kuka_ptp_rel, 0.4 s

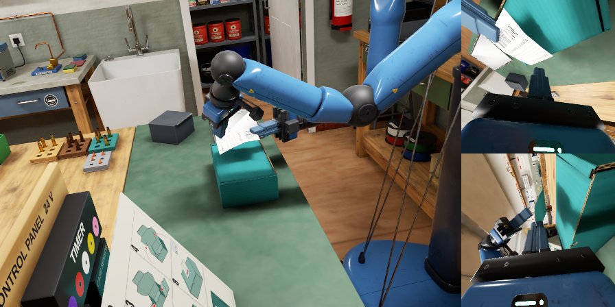R joints -32 -2 106 -49 -19 -43, 580 32 1031, 95 30 0, 0 0 -100, 0. L joints -4 45 75 31 -108 -33, 682 64 1066, 12 -50 -86, 78 59 -23, 0. Torso joints 694. Base. Camera 765 1008 1493, -10 -88 -46, -98 17 -11

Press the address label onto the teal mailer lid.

R: PTP_REL {A1 0.06, A2 0.04, A3 -0.37, A4 6.83, A5 -2.33, A6 -5.05}
R: GRIP(0.0)
L: PTP_REL {A1 -0.97, A2 -2.47, A3 0.21, A4 -0.61, A5 2.36, A6 -0.43}
